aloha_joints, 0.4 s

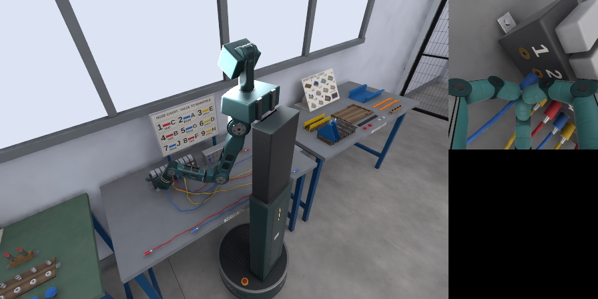R joints -42 13 99 3 -74 108, 488 265 46, 62 -20 -76, 9 -94 32, 4, tips 0 -13 136, 7 4 133, -9 5 137. Torso joints 717. Base. Camera -490 653 1030, 57 -55 -62, -73 -67 -8
[-0.733, 0.224, 1.730, 0.057, -1.292, 1.884, 0.03, 0.000, -0.013, 0.136, 0.007, 0.004, 0.133, -0.009, 0.005, 0.137, 0.717, 0.000, 0.000, 0.000]

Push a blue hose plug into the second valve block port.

[-0.706, 0.240, 1.704, 0.073, -1.280, 1.856, 0.00, 0.000, 0.003, 0.124, -0.008, -0.004, 0.121, 0.012, -0.007, 0.117, 0.717, 0.000, 0.000, 0.000]
